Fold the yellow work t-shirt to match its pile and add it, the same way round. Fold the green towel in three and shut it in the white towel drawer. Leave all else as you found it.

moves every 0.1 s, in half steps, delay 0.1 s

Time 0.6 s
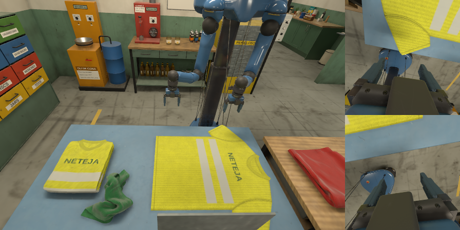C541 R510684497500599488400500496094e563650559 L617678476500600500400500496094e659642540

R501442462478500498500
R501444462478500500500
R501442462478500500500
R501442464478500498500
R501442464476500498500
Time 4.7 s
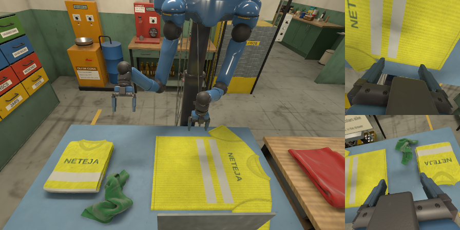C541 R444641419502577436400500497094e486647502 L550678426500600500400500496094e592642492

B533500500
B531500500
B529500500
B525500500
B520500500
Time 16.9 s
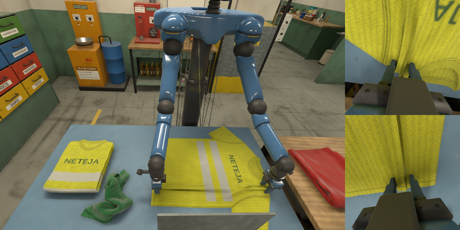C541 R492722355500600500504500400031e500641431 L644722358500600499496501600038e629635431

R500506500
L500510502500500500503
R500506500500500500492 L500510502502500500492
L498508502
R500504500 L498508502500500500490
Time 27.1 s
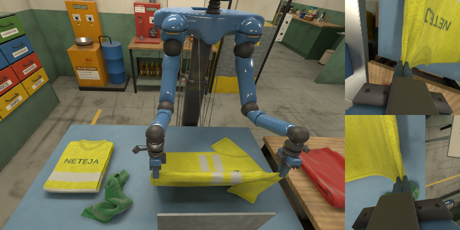C541 R492677348501596473504473404005e500648438 L644677353502596473496527596006e627647443

R499448488484500501500 L501446488484500499500
R501448490486500499500 L501446488484500499500
R499446488486500499500 L501448488486500499500
R499446488486500499500 L501446488486500499500
R501446488486500499500 L501446486486500499500
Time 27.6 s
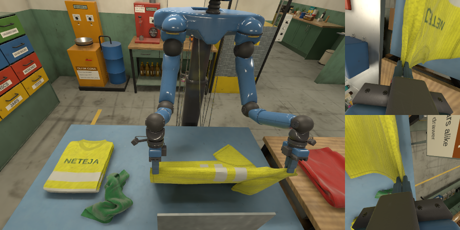C541 R491663345501592460504460409005e500647438 L645663350502592460497540592006e628647442

R501446488486500499500 L501446486486498499500
R499444488486500499500 L501446488486498499500
R499446488484500499500 L501446488486500499500
R499448488484500499500 L501446488484500499500
R499448488486500499500 L501446488484500499500
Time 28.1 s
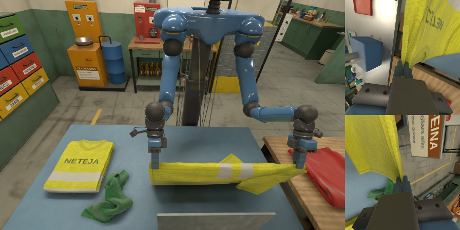C541 R492646341502584446504446416005e499645436 L645646346503584446496554584006e629644440

R499446488488500501500 L501448488488500499500
R499448488490502501500 L501450488490500499500
R501450490490502499500 L501450490490500501500
R501450490490500499500 L501448490490500501500
R499448490492500501500 L501448490492500499500
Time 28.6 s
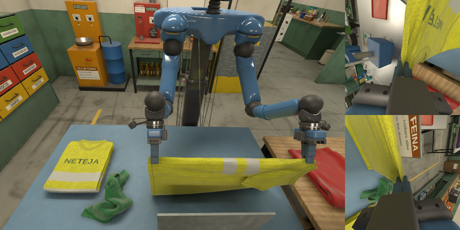C541 R492633338502579438503438421005e498642432 L645634343503579438496562579006e630641437

R499448490492500501500 L499450488492500499500
R499450488490500501500 L499450488490500499500
R499450488490500501500 L501450488490500499500
R501448488490500499500 L501450488492500501500
R501448488490500499500 L501448488492500501500
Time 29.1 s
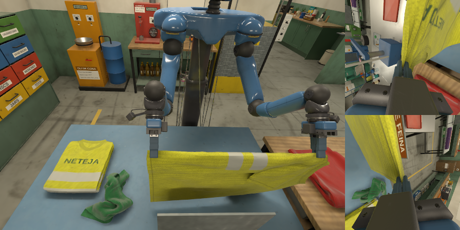C541 R492619335502573432503432427005e498637428 L645620339503573432497568573006e631636432

R499450488492500501500 L501448490490500499500
R499450488492500501500 L501448490490500499500
R501450488490500499500 L501450488490500501500
R501448488490500499500 L501450488490500501500
R499450488490500501500 L501450488490500499500
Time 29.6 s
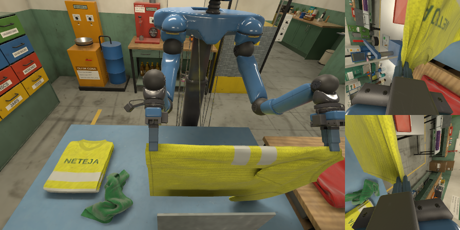C541 R492606331503567426503426433005e497630423 L645606336503567426497574567006e632630428

R499450488490500501500 L501448486490500499500
R501450488490500499500 L501450488492500499500
R501448488490500499500 L501450488492500499500
R499450488492500501500 L501450488490500501500
R499452488492500501500 L501452488490500501500
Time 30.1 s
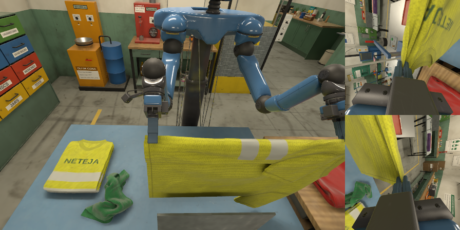C541 R492592327503560420503420440005e496624418 L645592332503561421498579561006e633623423

R500470494 L501470494
hold
R500498500 L500498500
hold
L500498502
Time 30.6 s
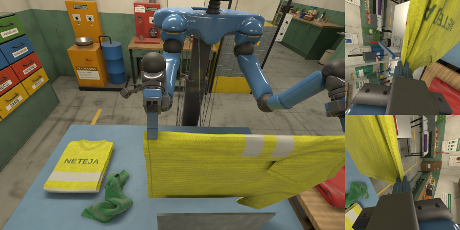C541 R492587326503558419503419442005e496620416 L645587330503558419498581558006e633619422

hold
hold
hold
hold
hold
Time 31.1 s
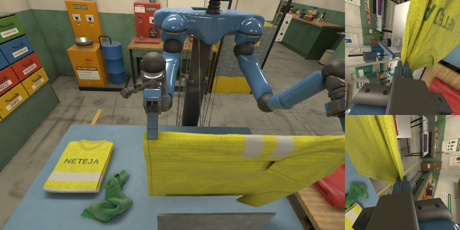C541 R492587326503558419503419442005e496620416 L645587330503558419498581558006e633619422

hold
hold
hold
hold
hold
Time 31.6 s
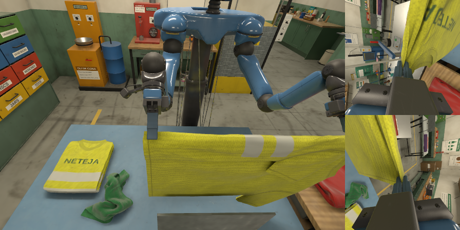C541 R492587326503558419503419442005e496620416 L645587330503558419498581558006e633619422

hold
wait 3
L500498500
R500498498 L500498498 B498500500
R500498494 L500498494 B497500500
R499498492 L501498492 B495500500
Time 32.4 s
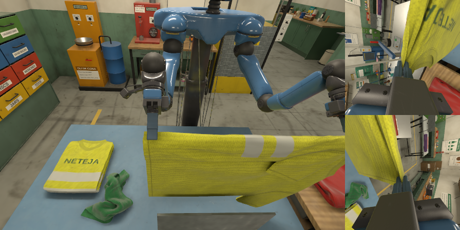C541 R492587325503558419503419442005e496620416 L645587330503558419498581558006e633619422

R499498490 L501498490 B493500500
R499498486 L501498486 B491500500
R501498484 L501496484 B490500500
R501496482 L501496482 B489500500
R500498478 L502498478 B488500500
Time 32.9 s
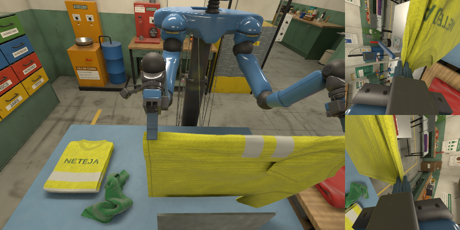C541 R492587325503558419503419442005e496618419 L645587330503558419498581558006e633617425

R500498476 L502500476 B487500500
R502498474 L502498476 B486500500
R502496474 L502496474 B485500500
R500496474 L502496472 B484500500
R500498472 L502498472 B484500500
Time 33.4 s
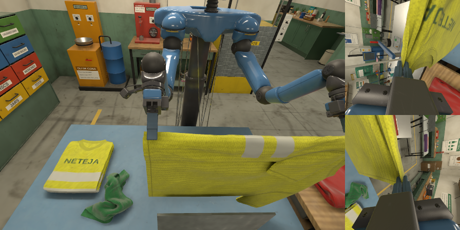C541 R492587325503558419503419442005e497612426 L645587330503558419498581558006e632611431

R502498470 L502498472 B484500500
R502498470 L502500470 B485500500
R500498470 L502498470 B485500500
R500500470 L502498472 B485500500
R500500474 L500498472 B485500500
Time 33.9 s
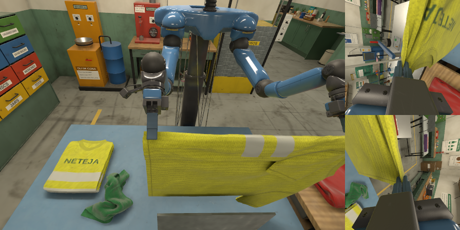C541 R492587325503558419503419442005e497607431 L645587330503558419498581558006e632606436

R500496476 L500498476 B486500500
R500496476 L500496478 B487500500
R500498478 L502498478 B488500500
R500500480 L502498480 B489500500
R501498482 L501500482 B490500500
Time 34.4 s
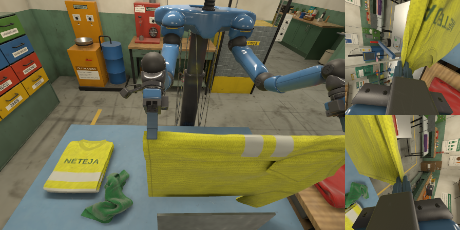C541 R492587326503558419503419442005e497599438 L645587331503558419498581558006e631598443

R501498486 L501498486 B492500500
R499498490 L501498490 B494500500
R499500492 L501498492 B496500500
R500500494 L501500494 B497500500
hold
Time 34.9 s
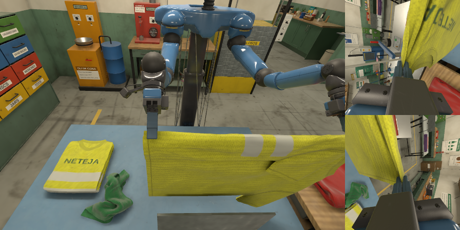C541 R492587326503558419503419442005e497597440 L645587331503558419498581558006e631595445

hold
hold
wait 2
R500498502 L500498502
hold
R500506498 L500506498
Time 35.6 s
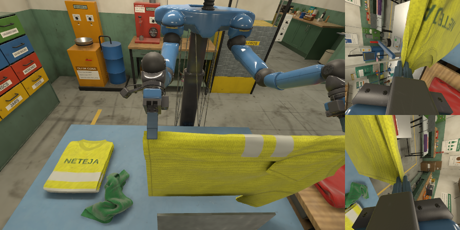C541 R492587326503558419503419442005e497596440 L645587330503558419498581558006e631595445

R499524488 L501522488
R501538482 L501536482
R501542482498500500500 L501542484
R499544488 L501542490498500500500
R500544494 L500540496
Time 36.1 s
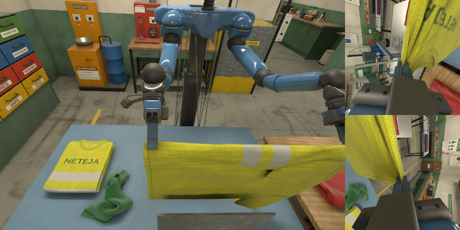C541 R492597322503558419503418442005e497599441 L645597327503558418498582558006e630597446

R500540502 L500540502
R499540510 L501540510500500500500
R499540518502502500500 L501542518502500500500
R498542526 L500540528504500500500
R499542536504500500500 L499540536
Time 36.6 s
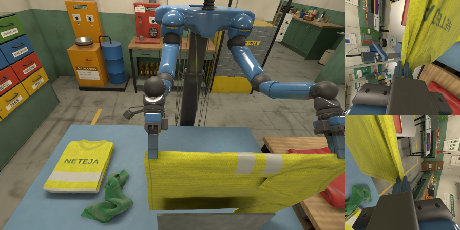C541 R492608324503559419502419442005e498606443 L645608329503559419498581559006e630605448

R498542544 L500542544502500500500
R496540552502500500500 L498542552504500500500
R497540558504500500500 L499540558
R497540560 L497540560504500500500
R497542562502500500500 L497542562
